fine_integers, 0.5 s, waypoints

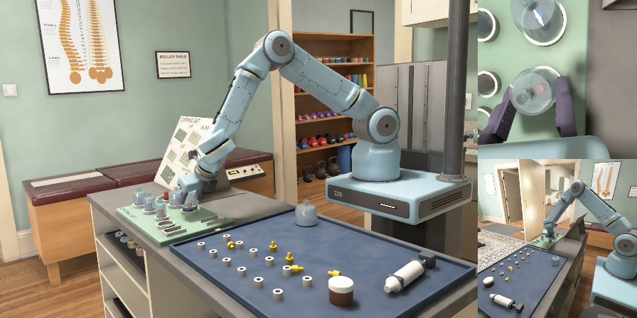R 600 -230 62, 10 -56 -82, -98 -18 0, 44. Base. Camera 1108 763 373, -55 -81 -18, -82 57 -6
59996,-23028,6167,20524,-17219,6494,4432,0,0,0

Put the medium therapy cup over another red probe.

60110,-22864,5167,20519,-17172,6418,4168,-6,-14,1
